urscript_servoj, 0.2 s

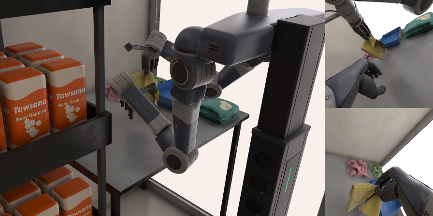R joints -11 48 -36 86 -25 -111 63, 561 -59 1005, 19 -14 -97, 79 -57 24, 0, tips 15 43 122, 21 57 125, 4 58 125, -13 53 121, -28 55 109. L joints -2 7 15 118 41 -96 -48, 416 138 923, 14 -16 -98, -63 74 -21, 31, tips 15 -24 124, 21 -70 125, 4 -70 125, -13 -70 122, -28 -72 110. Torso joints 593. Base. Camera -534 972 1560, 62 -65 -44, -70 -71 6
servoj([-0.1903, 0.8379, -0.6215, 1.4955, -0.4353, -1.9361, 1.1063]) # right
rq_move(255) # right
set_thumb([0.015, 0.043, 0.122]) # right
set_index([0.021, 0.057, 0.125]) # right
set_middle([0.004, 0.058, 0.125]) # right
set_ring([-0.013, 0.053, 0.121]) # right
set_little([-0.028, 0.055, 0.109]) # right
servoj([-0.0323, 0.1293, 0.2654, 2.0621, 0.7085, -1.6794, -0.8353]) # left
rq_move(173) # left
set_thumb([0.015, -0.024, 0.124]) # left
set_index([0.021, -0.070, 0.125]) # left
set_middle([0.004, -0.070, 0.125]) # left
set_ring([-0.013, -0.070, 0.122]) # left
set_little([-0.028, -0.072, 0.110]) # left
set_torso([0.593])
set_base([0.000, 0.000, 0.0000])

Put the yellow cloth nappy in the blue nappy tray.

servoj([-0.2129, 0.8559, -0.6098, 1.4358, -0.4729, -1.9711, 1.1702]) # right
set_thumb([0.018, 0.055, 0.117]) # right
set_index([0.020, 0.047, 0.121]) # right
set_middle([0.005, 0.054, 0.123]) # right
